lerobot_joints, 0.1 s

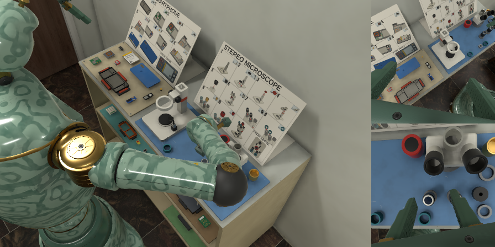R joints 97 67 -122 117 74 -63 -96, 437 -338 140, 31 -2 -95, -6 -100 0, 52. L joints 93 54 -50 118 129 -106 -143, 453 175 496, 40 -46 -79, -85 -50 -14, 110. Torso joints 368. Base. Camera -123 -657 1139, 48 37 -80, 61 -79 0
{"right_j1.pos": 97.3, "right_j2.pos": 67.3, "right_j3.pos": -122.5, "right_j4.pos": 117.2, "right_j5.pos": 73.6, "right_j6.pos": -62.9, "right_j7.pos": -96.1, "right_grip.pos": 47, "left_j1.pos": 92.7, "left_j2.pos": 53.7, "left_j3.pos": -50.5, "left_j4.pos": 117.8, "left_j5.pos": 129.5, "left_j6.pos": -106.2, "left_j7.pos": -143.0, "left_grip.pos": 100, "t1.pos": 368.0, "forward.pos": 0.0, "left.pos": 0.0, "turn_left.pos": 0.0}

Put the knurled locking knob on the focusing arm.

{"right_j1.pos": 98.7, "right_j2.pos": 67.6, "right_j3.pos": -123.7, "right_j4.pos": 110.0, "right_j5.pos": 89.8, "right_j6.pos": -66.3, "right_j7.pos": -99.4, "right_grip.pos": 47, "left_j1.pos": 93.0, "left_j2.pos": 53.7, "left_j3.pos": -50.5, "left_j4.pos": 117.7, "left_j5.pos": 129.7, "left_j6.pos": -106.4, "left_j7.pos": -142.8, "left_grip.pos": 100, "t1.pos": 367.0, "forward.pos": 0.0, "left.pos": 0.0, "turn_left.pos": 0.0}
